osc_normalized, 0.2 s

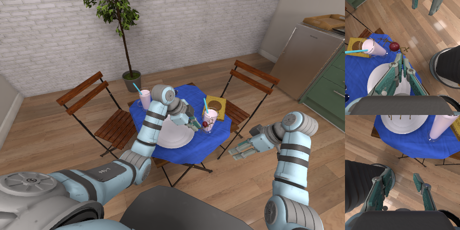R 488 -75 899, 2 42 -91, 93 -34 -13, 55. L 500 116 926, 30 -46 -84, -94 -26 -20, 2. Camera 93 33 1433, 62 29 -73, 42 -91 0

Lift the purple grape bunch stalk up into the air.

[0.020, 0.092, 0.041, 0.071, -0.038, 0.196, 0.21, -0.013, -0.085, -0.051, 0.030, -0.015, -0.206, 0.96]
